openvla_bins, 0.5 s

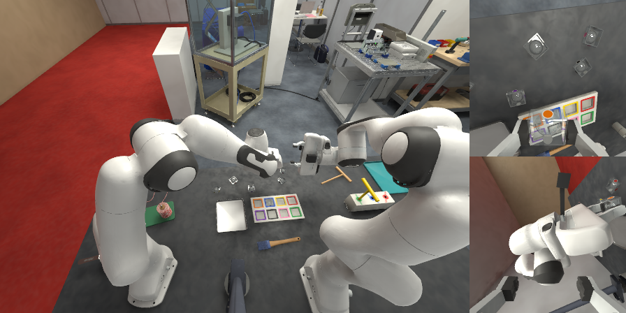R 275 -10 827, -100 -4 3, -3 92 39, 70. L 151 77 952, 23 63 74, 97 -9 -22, 39. Camera 1730, 0 -65 -76

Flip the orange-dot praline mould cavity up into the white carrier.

108 126 129 128 128 128 224 118 104 98 161 193 110 2
